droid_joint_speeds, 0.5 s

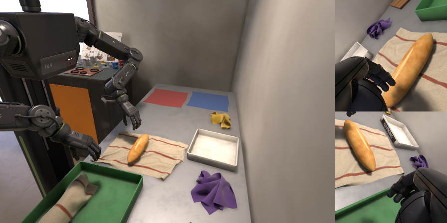R joints 43 79 -85 133 20 -39 53, 361 -227 923, 2 0 -100, 88 48 2, 49, tips 12 9 104, 18 70 106, 3 70 105, -10 71 102, -23 72 92. L joints 53 39 -98 121 10 -68 77, 396 47 889, 3 -1 -100, -93 38 -4, 47, tips 12 -10 105, 18 -69 105, 4 -70 105, -11 -71 102, -23 -70 93. Torso joints 829. Base. Camera 755 -643 1383, -22 85 -48, 97 26 3

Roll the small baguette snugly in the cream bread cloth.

[-0.09, -0.43, -0.12, -0.11, -0.31, -0.19, 0.10, 0.39, 0.000, 0.000, 0.000, 0.000, 0.000, 0.000, 0.000, 0.000, 0.000, 0.000, 0.000, 0.000, 0.000, 0.000, 0.000, -0.05, 0.16, -0.12, 0.02, -0.13, 0.29, -0.14, 0.39, 0.000, 0.000, 0.000, 0.000, 0.000, 0.000, 0.000, 0.000, 0.000, 0.000, 0.000, 0.000, 0.000, 0.000, 0.000, 0.003, 0.000, 0.000, 0.000]
